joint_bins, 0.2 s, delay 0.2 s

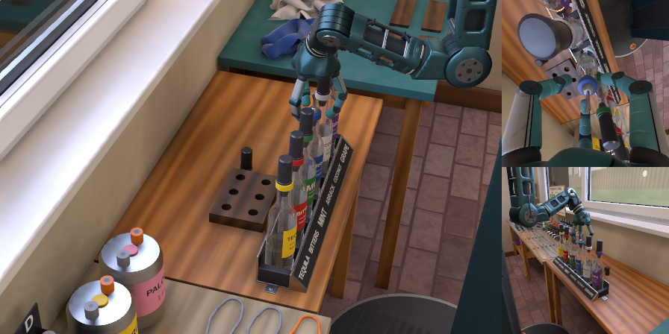R joints -29 -11 124 -39 -98 -117, 325 59 237, 0 0 -100, -71 70 0, 51, tips 0 -33 153, 32 18 153, -28 16 153. Torso joints 826. Base. Camera -208 1405 1174, 36 -71 -60, -88 -46 3

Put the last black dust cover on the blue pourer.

130 138 146 125 110 106 76 128 130 127 127 128 128 130 127 127 128 128 128 128
